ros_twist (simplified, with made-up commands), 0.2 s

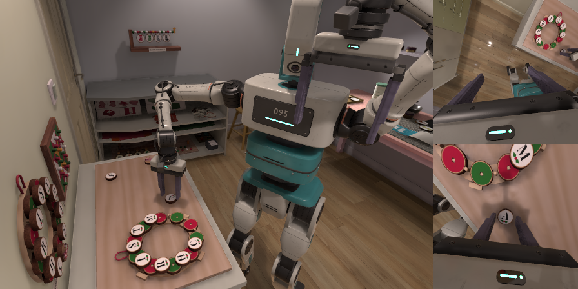R 340 -336 46, 0 0 -100, 34 -94 0, 56. L 395 195 536, 0 0 -100, 0 -100 0, 128. Base. Camera 905 262 745, -72 -49 -49, -57 82 4

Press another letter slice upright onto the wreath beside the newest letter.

right_twist: {linear: {x: 0.001, y: -0.001, z: -0.058}, angular: {x: 0.00, y: 0.00, z: 0.00}}
right_gripper: {position: 0.056}
left_twist: {linear: {x: 0.000, y: 0.000, z: 0.000}, angular: {x: 0.00, y: 0.00, z: 0.00}}
left_gripper: {position: 0.128}
cmd_vel: {linear: {x: 0.000, y: 0.000}, angular: {z: 0.00}}
